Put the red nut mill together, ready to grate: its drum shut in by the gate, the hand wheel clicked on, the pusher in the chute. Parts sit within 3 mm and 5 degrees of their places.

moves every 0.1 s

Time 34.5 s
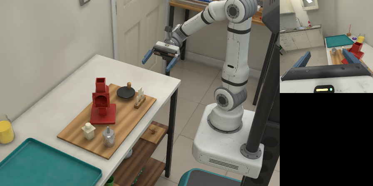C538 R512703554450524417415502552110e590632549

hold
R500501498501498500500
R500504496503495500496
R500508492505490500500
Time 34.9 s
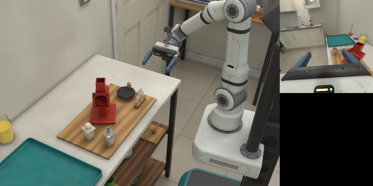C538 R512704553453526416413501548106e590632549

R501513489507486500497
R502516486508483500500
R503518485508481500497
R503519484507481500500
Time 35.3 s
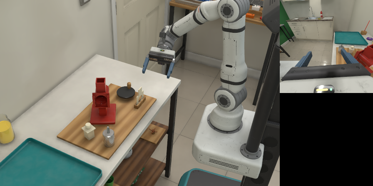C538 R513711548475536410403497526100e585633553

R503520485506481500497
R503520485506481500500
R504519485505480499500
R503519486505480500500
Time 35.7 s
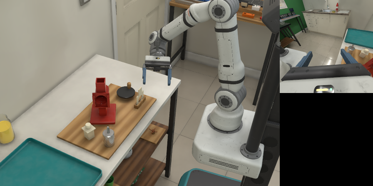C538 R515719541500543409400496498097e576634556

R503518486505481500495
R502518487505481501500
R503517487504481501497
R502517488504480501500
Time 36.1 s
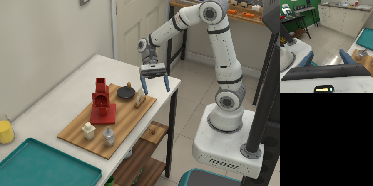C538 R516726536523548416404495471089e567637557

R502517488504480501497
R501516488504480501500
R500516488504481501497
R500516489503481501500
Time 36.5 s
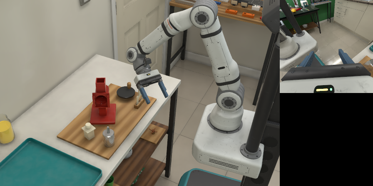C538 R516733531545553428416496445083e558640555

R500516489503480502500
R500515489503480502500
R499514489503480502495
R499514490503481502500
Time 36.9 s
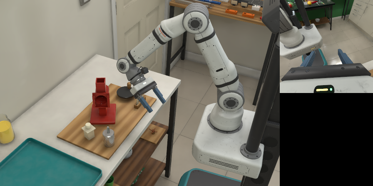C538 R516739527562557446435497424078e549643550

R497515490503481502497
R497514490503480502500
R497514490502480502500
R497513491502480502500
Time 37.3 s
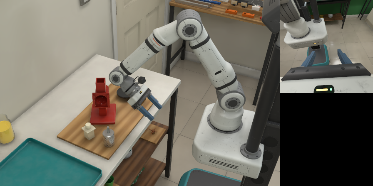C538 R515745523572560466459498409075e542647543

R496513491502480502500
R495513490502480501500
R494513490502481501500
R494512491502481502500
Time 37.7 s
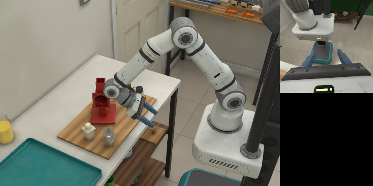C538 R513750519577562489486501401075e537651536

R493512491502480502500
R493512490502480502500
R492512490502480501500
R491511490502480501500
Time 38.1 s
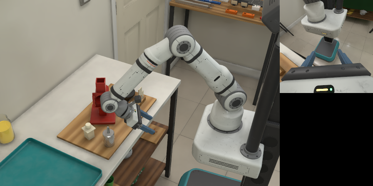C538 R510755515576564513514503401075e533656527

R490510490502480501500
R490510490502480501500
R490510490502480501500
R489510490503480501500
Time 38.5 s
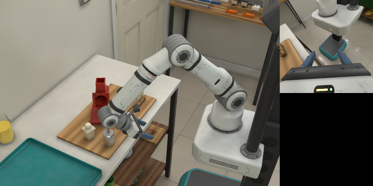C538 R506759511568564535541506409075e531660517

R487510490503480501500
R486509489503480500500
R486509489503480500500
R485508489503480500500
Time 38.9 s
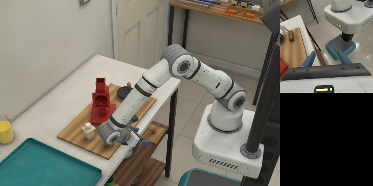C538 R500763507555562556565510425075e530665508

R485508490503480500500
R484507489503481499500
R483507489504481499500
R481506489505480499500
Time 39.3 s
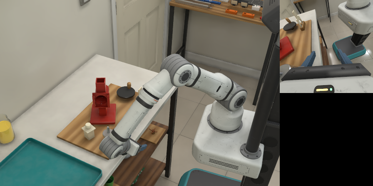C538 R493766502538559571583512446075e530670500

R481505489505480499500
R480505489505480499500
R479504489506481499500
R478504489507481498500
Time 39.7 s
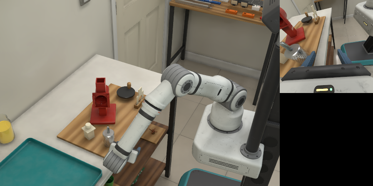C538 R485768498518552584595514471075e530676492

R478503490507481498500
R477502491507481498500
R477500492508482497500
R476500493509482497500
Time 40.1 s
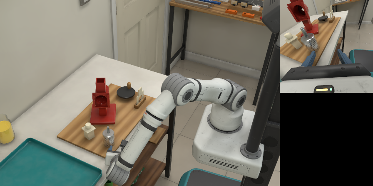C538 R476768494497542591599512498075e530682486

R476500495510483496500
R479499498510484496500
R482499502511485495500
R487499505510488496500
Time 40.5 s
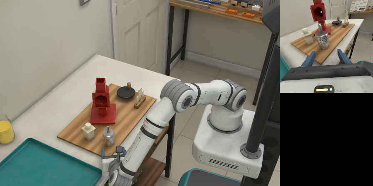C538 R468768493479529593598504521075e530686483

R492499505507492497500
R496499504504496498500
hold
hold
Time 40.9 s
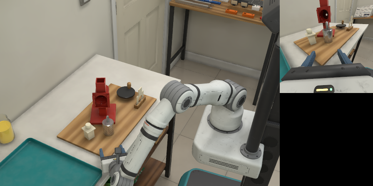C538 R466768494474525593596501526075e529687483

hold
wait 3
R503500509500497500500
R506499518500493500500
R509497526500489500500
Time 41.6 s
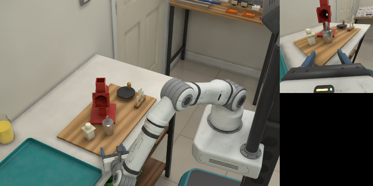C538 R467768498470525592595501530075e530684484

R511496529500486499500
R511497528500483499500
R511497525500482500500
R508498520500482500500
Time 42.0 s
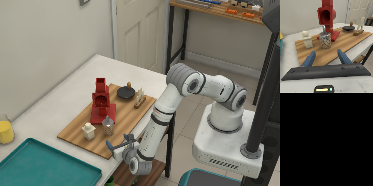C538 R471767509450525583586500551075e535672490

R505498516500483500500
R501500512500484499500
R497501509500486499500
R494502507500489500500
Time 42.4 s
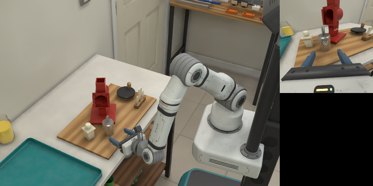C538 R471767515433525570572500569075e537666495

R493502505500493500500
R495502503
R498501502500499500500
hold
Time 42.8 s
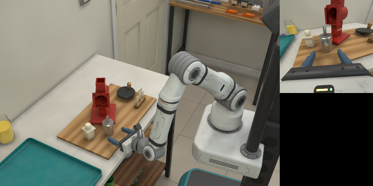C538 R469768516429525565568500574075e536666497

hold
R500499500
hold
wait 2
R494503506
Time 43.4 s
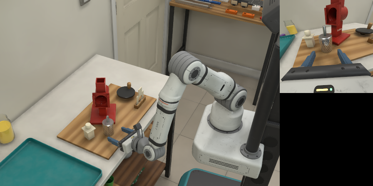C538 R469767516429525565567500574075e536665497

R487506512501500500495
R483507517
R483506516500500500491
R486503514
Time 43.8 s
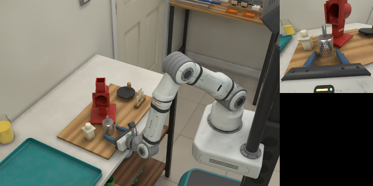C538 R463770522429525565568499574066e531668500

R489502511500500501460
R494501506500499501460
R497500503500499500460
R499500501500500500460
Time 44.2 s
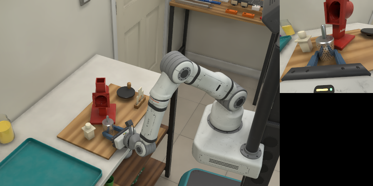C538 R460770525428525565567500574050e529669503

R499500501500500500490
R500500500500500500490
R500500500500500500490
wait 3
R500492500499501499500
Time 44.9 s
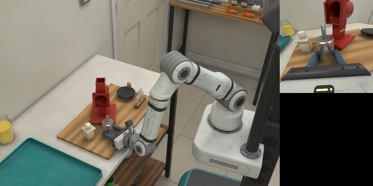C538 R460770525428525565567500574050e529669503

R500486500496502498500
R500483501491504496500
R501487501487506494500
R499489500484507493500
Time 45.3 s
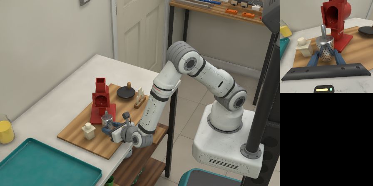C538 R460765525435538565572505569050e534661507

R499491499483508493500
R499492500483508493500
R498492499483508493500
R497491498483507493500
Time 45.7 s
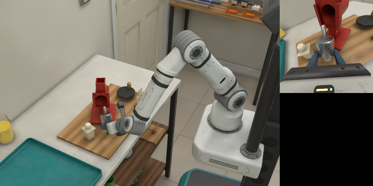C538 R459762525447559560580512559050e540654514

R497491498483507492500
R497491498483507492500
R497491497483508493500
R497490496483508493500
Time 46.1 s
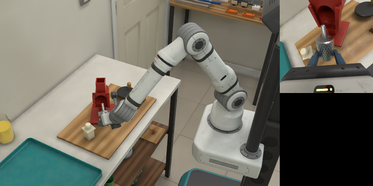C538 R458758523460578549587516546049e544649520

R497490496483508493500
R496490496483507492500
R496490495483507492500
R496489495483508493500
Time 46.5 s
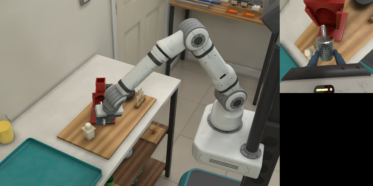C538 R457754521474591532593515533049e544648525

R496489495483508493500
R496488495483508493500
R496489495483507492500
R496488496483507492500
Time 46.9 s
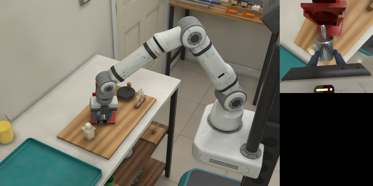C538 R455750519487598511597511520049e543648530

R496488496483508493500
R496489498483508493500
R497490500483508493500
R498492506485506494500
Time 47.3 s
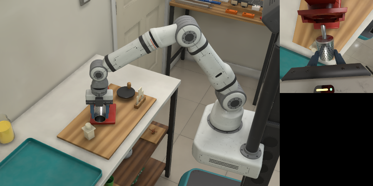C538 R453745518497599489600503507049e540649535

R499494512488505495500
R500497516
R499499517
R500500512500500499500
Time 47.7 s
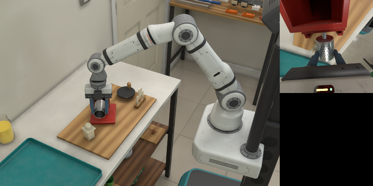C538 R453744525500598481600500504049e538650539

hold
hold
hold
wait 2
R501499506
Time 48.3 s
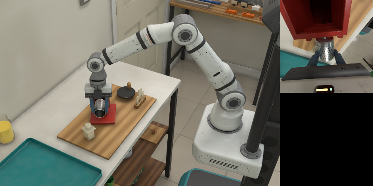C538 R453744525501598481600500504049e537651540

R501499511501500500500
R501499514
R500499513
R500499512
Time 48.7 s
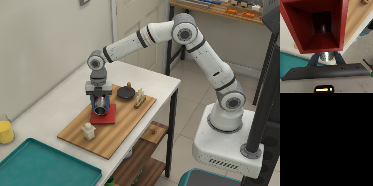C538 R453744530501598481600500504049e538650542

R500499512
R500499511
R500499511
R501499510
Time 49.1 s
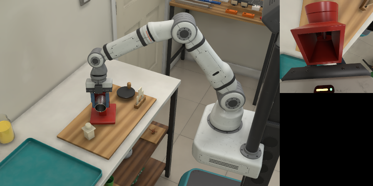C538 R453744534501598481600500504049e538651544

R501499509
hold
R500499502
hold
hold
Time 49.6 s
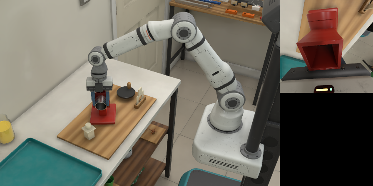C538 R453744537501598481600500504049e538651545

R500500500500500500511
hold
hold
hold
hold
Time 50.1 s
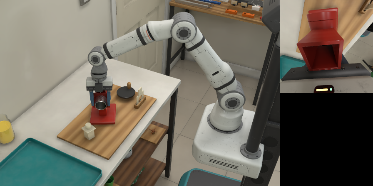C538 R453744537501598481600500504060e537651545

hold
R500499497501500500500
R500499493504500500500
R501499490508500500500
R501498490513500500500
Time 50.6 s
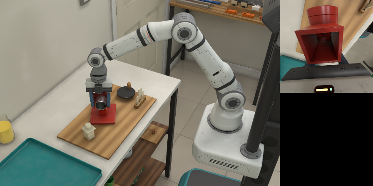C538 R453744535501599487600499504060e538650542

R501497491516500500500
R500497492518500501500
R500497493518500501500
R500496495518500500500
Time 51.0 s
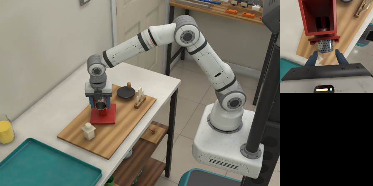C538 R453743531500599510600500504060e539650536

R500496496517500500500
R499497496516500500500
R500497497514500501468
R500498498510500500500
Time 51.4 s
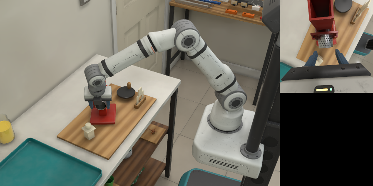C538 R453741530499595532600500504060e538652530

R500499499505500500500
R500500501502500500500
hold
hold
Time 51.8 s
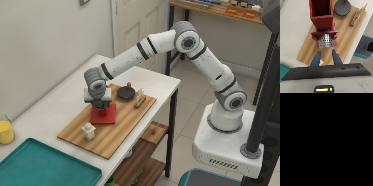C538 R453741530499593537600500504033e537652528

hold
hold
R501500501
R501500503501500500500
R500500505
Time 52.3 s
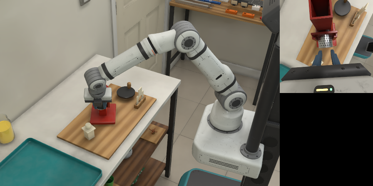C538 R453741530499593537600500504028e537652528

R500500506
R500500506
R500500506
R500500506
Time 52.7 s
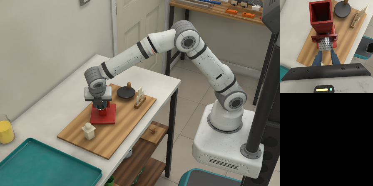C538 R453741533499593538600500504029e537652529

R500500506
R500500506
R500500506
R500500506
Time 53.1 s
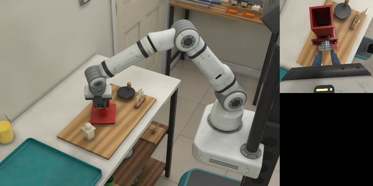C538 R453741535499593538600500504028e537652530

R500500506
R500500506
R500500506
R500499506
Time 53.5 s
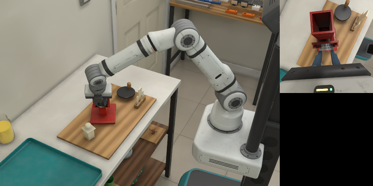C538 R453741538499593538600500504029e537651531

R500499506
R500500506
R500500506
R500500506
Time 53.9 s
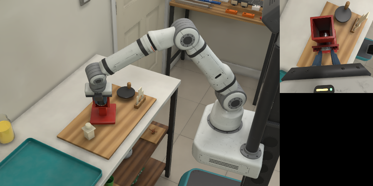C538 R453741540499593538600500504028e538651532

R501499506
R501499506
R500499506
R500500505
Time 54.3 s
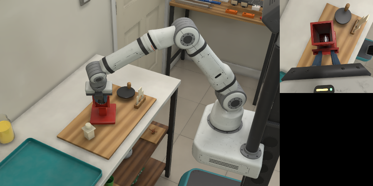C538 R453741542499593538600500504029e538651533

hold
hold
R500500491
R502500482500499500500
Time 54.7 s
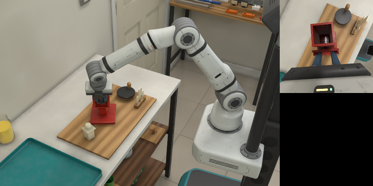C538 R453741542499593538600500504028e538651533

R508498478500495499500
R517495482499489499503
R526493489499485499500
R532493495498483499506
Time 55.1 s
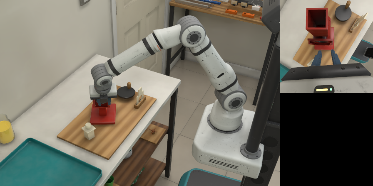C538 R459740535495593537599499517031e544647531

R535495501498482499500
R536496508498481499506
R536497515498481499500
R535498520498481498506
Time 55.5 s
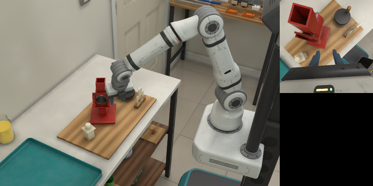C538 R473738538487594532591499542043e560638535

R534500525498482498500
R533501530499482499505
R532502535499482499500
R531503538498482499500
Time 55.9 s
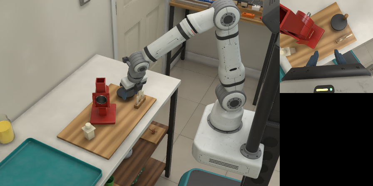C538 R486739550481595525577498564054e576634541

R528505542498482498500
R525507544499482498500
R521510542499482499500
R516511537499484499500
